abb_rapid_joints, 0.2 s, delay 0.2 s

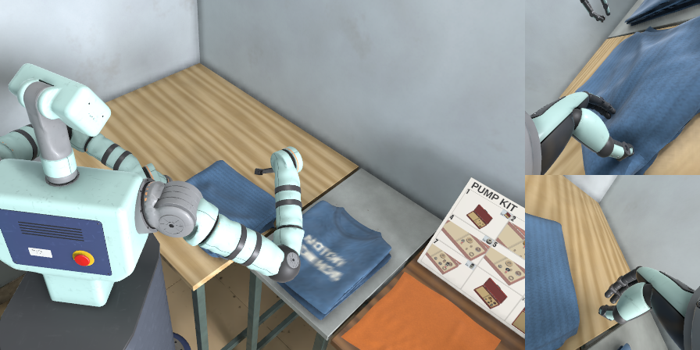R joints 1 54 18 113 77 -87 36, 432 -462 122, 4 0 -100, 100 -3 4, 14, tips 12 26 105, 17 53 105, 3 52 105. L joints 84 10 -97 96 51 -69 102, 363 -157 24, 2 -1 -100, -73 68 -2, 56, tips 13 -5 104, 18 -73 105, 4 -74 105. Torso joints 260. Base. Camera -644 -475 1174, 72 5 -69, 11 -99 5
T_ROB_R: MoveAbsJ [0.9,53.6,18.1,112.7,77.1,-87.4,35.8], vmax, fine, tool0;
T_ROB_R: g_MoveTo 14.1;
T_ROB_R: Set_thumb [12.4,25.8,104.5];
T_ROB_R: Set_index [17.4,52.5,105.1];
T_ROB_R: Set_middle [3.2,52.4,105.0];
T_ROB_L: MoveAbsJ [83.9,10.1,-96.9,96.4,50.5,-68.9,102.1], vmax, fine, tool0;
T_ROB_L: g_MoveTo 55.9;
T_ROB_L: Set_thumb [12.6,-5.1,104.4];
T_ROB_L: Set_index [17.7,-73.5,105.3];
T_ROB_L: Set_middle [3.7,-73.7,105.5];
Set_torso [260.3];
Set_base [0.0,0.0,0.0];

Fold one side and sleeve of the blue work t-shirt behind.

T_ROB_R: MoveAbsJ [0.9,53.6,18.1,112.6,77.2,-87.4,35.7], vmax, fine, tool0;
T_ROB_R: g_MoveTo 14.4;
T_ROB_R: Set_thumb [13.0,26.3,104.6];
T_ROB_R: Set_index [17.7,52.2,104.8];
T_ROB_R: Set_middle [3.1,52.6,105.1];
T_ROB_L: MoveAbsJ [84.4,13.5,-97.3,96.4,50.1,-63.1,96.2], vmax, fine, tool0;
T_ROB_L: g_MoveTo 55.7;
T_ROB_L: Set_thumb [12.5,-5.8,104.3];
T_ROB_L: Set_index [17.6,-73.7,105.3];
T_ROB_L: Set_middle [3.7,-73.8,105.5];
Set_base [-0.1,-0.1,0.0];
